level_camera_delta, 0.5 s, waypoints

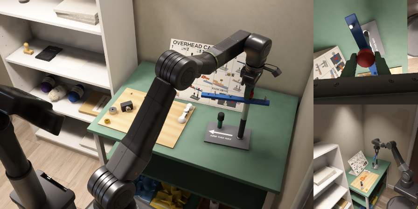R 345 870 1015, 0 100 1, -54 0 -84, 37. Camera 1143, -2 67 74, 100 3 0

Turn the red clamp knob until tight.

R500502500499618501490
